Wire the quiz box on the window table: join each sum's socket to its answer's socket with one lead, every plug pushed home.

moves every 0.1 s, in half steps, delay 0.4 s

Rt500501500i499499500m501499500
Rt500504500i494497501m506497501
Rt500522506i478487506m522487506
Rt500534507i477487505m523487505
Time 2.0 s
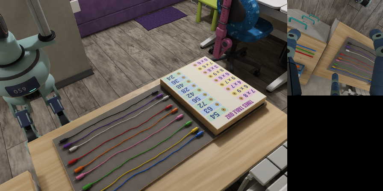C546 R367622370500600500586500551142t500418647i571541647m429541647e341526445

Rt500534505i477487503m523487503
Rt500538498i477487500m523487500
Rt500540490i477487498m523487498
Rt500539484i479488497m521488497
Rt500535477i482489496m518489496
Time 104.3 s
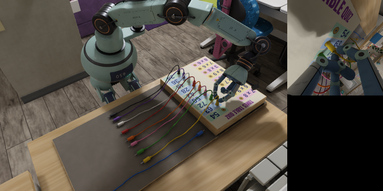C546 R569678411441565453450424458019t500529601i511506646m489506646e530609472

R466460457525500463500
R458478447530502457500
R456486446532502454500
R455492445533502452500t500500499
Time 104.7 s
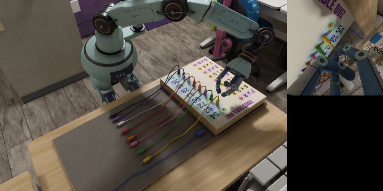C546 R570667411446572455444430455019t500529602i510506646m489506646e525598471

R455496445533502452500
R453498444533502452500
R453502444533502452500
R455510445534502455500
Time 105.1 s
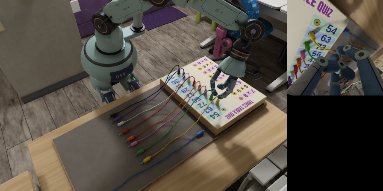C546 R562663400472593474427462443019t500528602i510506646m490506646e508581462

R456520443534502455500t500500501
R459530449534502455500
R461540453537502455500
R464548458537502455500
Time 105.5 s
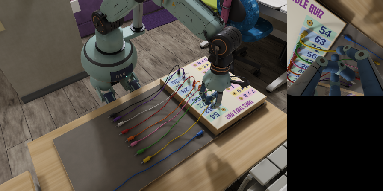C546 R553664389506600499420504441019t500529601i510506646m490506646e494578452

R469556465537502455500
R476562473532500461500t500500499
R481568479524500471500
R487564487515500481500
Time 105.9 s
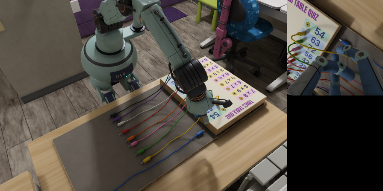C546 R545670379538589523427545448019t500528602i510506646m490506646e485590437

R492548491508500491500
R495530496
Rt500500501
hold
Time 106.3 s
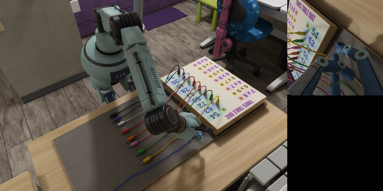C546 R541683374559571539441571461019t500529601i510506646m490506646e479610426

hold
R508512519
R513522534500498500500
R510522526t500500499
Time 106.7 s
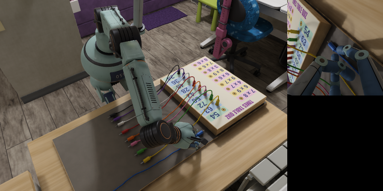C546 R540688373561568541443573462019t500529602i510506646m490506646e479614425

R504518508
R500516500
R500514500
R500510500m501501501
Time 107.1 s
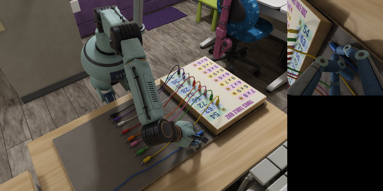C546 R542691377560568541444573461019t500528602i510506646m490506646e480611426

Rt500500501i500504502m501503502
Ri499507503m502507503
Ri499509503m502509503
Ri490501497m510502497
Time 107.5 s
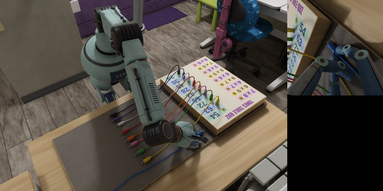C546 R541693377561568541444573461018t500529601i510503646m489503646e480613426

Ri484495490m516495490
Rt500500499
Ri487497492m513498492
Ri488500494m513500494
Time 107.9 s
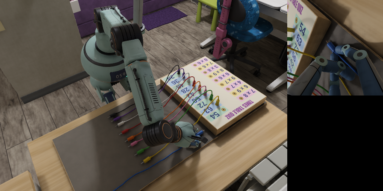C546 R541693377561568541444573461017t500529602i510504647m490504647e480613426

Rm512501494
hold
Rt500500501
Ri489501495m512501495
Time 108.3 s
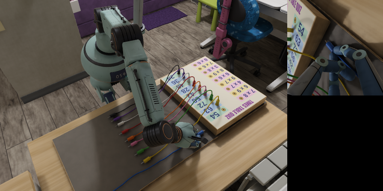C546 R542694378560568541444573461014t500529601i508501645m492500645e480613426

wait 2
R503480503
R508456506497500503500
R512434510486500514500
R517428514474498525500
R522430518465498536500
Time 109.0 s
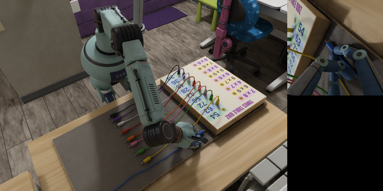C546 R542693378560568541444573461014t500528602i508502645m492502645e480612426

R525444520462498541500
R531452525460496542500
R537458530461496545500
R542466531461498545500
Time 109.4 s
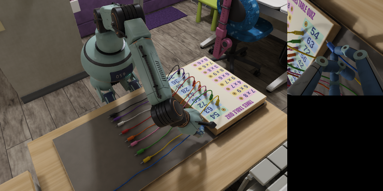C546 R545679380547583529433555450015t500529602i508502645m492502645e484593436

R546472535461498545500
R549482538463496545500
R551490539465496546500
R551498539464498548500
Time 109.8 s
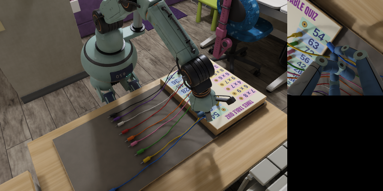C546 R553669387513599499422509438014t500529602i508502645m492502645e493580450

R550504540464498548500
R550506540464498548500
R548508539465498549500
R551514539467498548500
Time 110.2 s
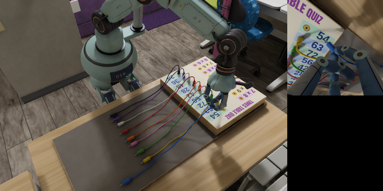C546 R561667393483596476427471438015t500529602i508502645m492502645e507582460

R549520538470498543500
R530524527483500527500
R511528512493500512500
R502520504496500505500
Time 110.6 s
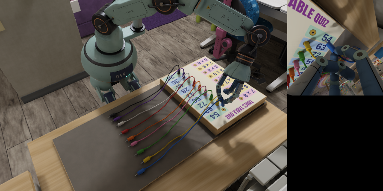C546 R571668401454575453445434449015t500529602i508502645m492502645e525601468

hold
R500502500
hold
hold
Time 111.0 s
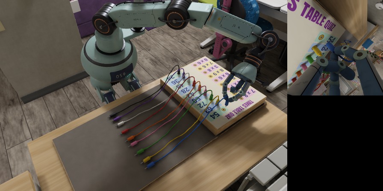C546 R575672404445565447454424455014t500528602i508502645m492502645e531615471

R498506499506498499500
R494514498508496499500
R490516497
R490516497503498500500
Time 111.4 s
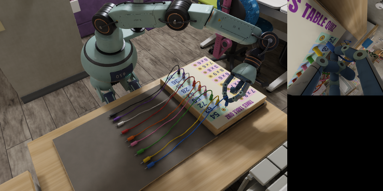C546 R575672404445564447454424455015t500529602i508502645m492502645e532615471

R496514499
R500510500
R502510501
hold
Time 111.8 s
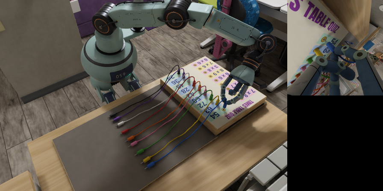C546 R573675403446567448455425451015t500529602i508503645m492502645e530613470

hold
hold
hold
hold
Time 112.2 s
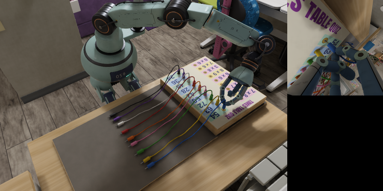C546 R574676404446567448455426451016t500529602i508506646m492505646e530613470

R500506500
R500498500
R501490498
R503482500
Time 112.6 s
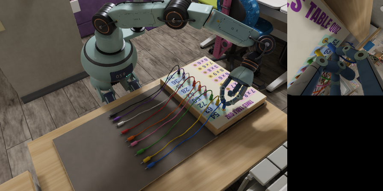C546 R574676404446567448455426451016t500529602i508506646m492505646e530613470

R506478502
hold
R502496501
hold
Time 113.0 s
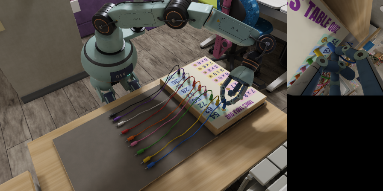C546 R574674403446567448455426451015t500528602i508504645m492504645e530612470

hold
R504506501501502496500
R507512503501504493500
R502516501
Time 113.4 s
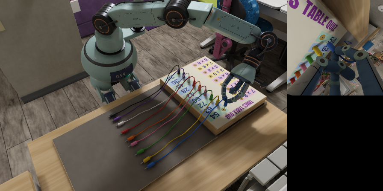C546 R574672404447567448455426451015t500529602i508504645m492503645e530612471

R493516499
R491512498
R496510499
hold
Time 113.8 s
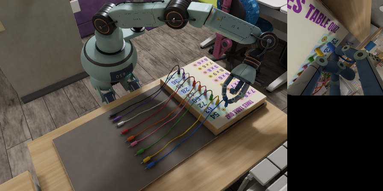C546 R575674404448569450452427451015t500529602i508504645m492503645e531613470

R500504500
hold
hold
R500508500
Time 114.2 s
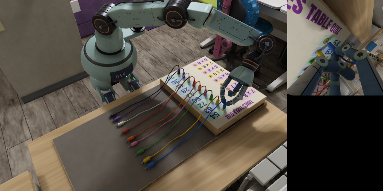C546 R574676404448569449451427451015t500529602i508504645m492504645e530612470

R500514500
R502520501
R503520503
R503520503
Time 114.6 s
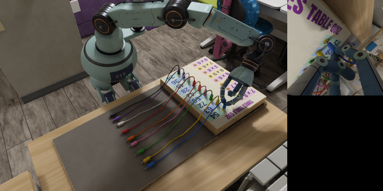C546 R574677404448569449451427451015t500529602i508504645m492504645e530612470

R502520501
R503518500
R502510501
R498500499
